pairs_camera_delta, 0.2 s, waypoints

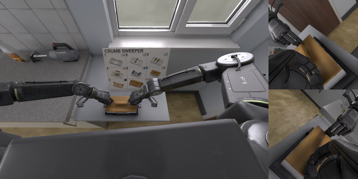R 7 89 607, 0 48 88, -100 5 -3, 18, tips 11 23 104, 20 53 105, 5 55 105, -8 34 49, -18 33 44. L -176 87 607, -1 46 89, -100 -4 1, 18, tips 14 -25 104, 21 -54 105, 5 -56 105, -8 -34 48, -18 -34 44. Base. Head -5 62. Camera 652, 0 -47 -88

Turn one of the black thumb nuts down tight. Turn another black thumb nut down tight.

R: position x=+1 y=-1 z=+0 rotation rx=+0.4 ry=+8.2 rz=+15.2 grip=-15 thumb thumb_x=+2 thumb_y=+9 thumb_z=-2 index index_x=-1 index_y=-6 index_z=-2 middle middle_x=+0 middle_y=-8 middle_z=-3 ring ring_x=+0 ring_y=+1 ring_z=-1 little little_x=+0 little_y=+1 little_z=-1 | L: position x=+2 y=+0 z=+0 rotation rx=-0.3 ry=+13.6 rz=+24.3 grip=-15 thumb thumb_x=+0 thumb_y=-12 thumb_z=-4 index index_x=-1 index_y=+6 index_z=-1 middle middle_x=+0 middle_y=+6 middle_z=-2 ring ring_x=+0 ring_y=-1 ring_z=-1 little little_x=+0 little_y=+0 little_z=+0 | base forward=+0 left=+0 turn_left=+0.0
